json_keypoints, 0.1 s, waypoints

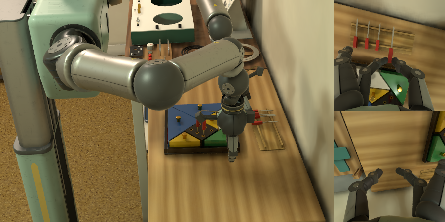R 471 -255 154, 1 10 -100, 3 100 10, 30, tips 0 -25 145, 23 102 130, 0 23 146, -23 103 129. L 567 22 91, 38 -3 -92, 10 -99 7, 5, tips 0 13 144, 23 -86 141, 0 -9 147, -23 -88 141. Camera 306 -1386 1036, 0 84 -55, 100 -3 -4
{"right": {"points": [470.5, -266.6, 273.3, 470.6, -279.9, 151.4, 471.9, -230.3, 156.2], "thumb": [0.0, -24.9, 144.6], "index": [23.0, 102.2, 129.5], "middle": [0.0, 22.7, 146.4], "ring": [-23.0, 102.6, 129.0]}, "left": {"points": [521.1, 26.1, 202.1, 568.1, 10.2, 92.1, 565.6, 34.6, 90.3], "thumb": [0.0, 13.3, 144.4], "index": [23.0, -86.1, 141.0], "middle": [0.0, -9.0, 146.6], "ring": [-23.0, -88.1, 140.5]}}

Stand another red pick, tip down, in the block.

{"right": {"points": [471.1, -265.6, 273.0, 470.6, -279.4, 151.2, 472.0, -229.6, 155.9], "thumb": [0.0, -24.5, 144.5], "index": [23.0, 101.6, 129.5], "middle": [0.0, 23.6, 146.4], "ring": [-23.0, 102.7, 128.9]}, "left": {"points": [518.8, 43.6, 227.2, 543.9, 9.7, 114.5, 540.2, 28.7, 109.7], "thumb": [0.0, 2.8, 140.7], "index": [23.0, -79.1, 145.0], "middle": [0.0, 6.8, 139.6], "ring": [-23.0, -85.3, 142.0]}}
